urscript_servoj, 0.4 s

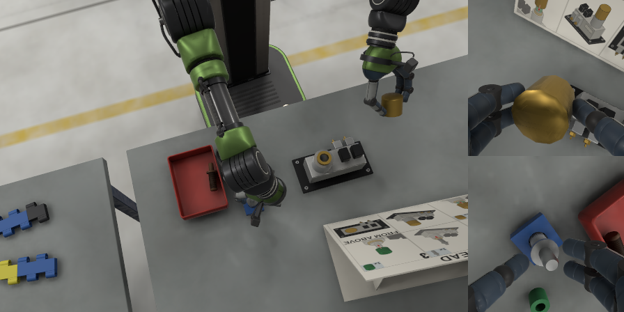R joints -1 31 51 23 -68 118, 649 -201 77, -13 -21 -97, -53 -81 25, 30, tips 0 -24 146, 12 23 147, -12 23 147. L joints -5 -5 113 27 -62 97, 574 169 212, 58 20 -79, 33 -95 0, 41, tips 0 31 145, 12 -27 145, -12 -28 145. Torso joints 808. Base. Camera 868 -265 1044, -34 5 -94, 33 94 -6
servoj([-0.0161, 0.5383, 0.8927, 0.3963, -1.1914, 2.0616]) # right
rq_move(194) # right
set_thumb([0.000, -0.024, 0.146]) # right
set_index([0.012, 0.023, 0.147]) # right
set_middle([-0.012, 0.023, 0.147]) # right
servoj([-0.0864, -0.0955, 1.9710, 0.4683, -1.0735, 1.6904]) # left
rq_move(172) # left
set_thumb([0.000, 0.031, 0.145]) # left
set_index([0.012, -0.027, 0.145]) # left
set_middle([-0.012, -0.028, 0.145]) # left
set_torso([0.808])
set_base([0.000, 0.000, 0.0000])

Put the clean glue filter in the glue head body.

servoj([-0.0149, 0.5370, 0.8870, 0.3995, -1.1832, 2.0566]) # right
rq_move(207) # right
set_thumb([0.000, -0.020, 0.147]) # right
set_index([0.012, 0.020, 0.148]) # right
set_middle([-0.012, 0.020, 0.148]) # right
servoj([-0.0863, -0.0961, 1.9733, 0.4686, -1.0747, 1.6912]) # left
rq_move(201) # left
set_thumb([0.000, -0.002, 0.132]) # left
set_index([0.012, -0.003, 0.137]) # left
set_middle([-0.012, -0.001, 0.136]) # left
set_base([0.000, 0.000, 0.0003])
